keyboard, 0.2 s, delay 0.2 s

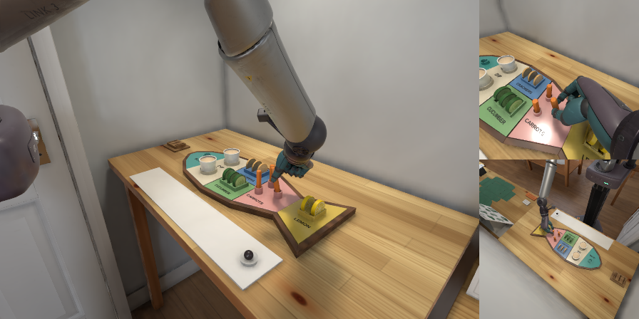R 94 329 626, -39 87 29, 58 -1 81, 3, tips 15 34 124, 16 59 126, 6 44 68, -10 41 61, -21 40 54. Base. Camera 413, -1 40 91, 100 2 0

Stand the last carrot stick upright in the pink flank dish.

> d3 f6 s2 i1 j2 x2
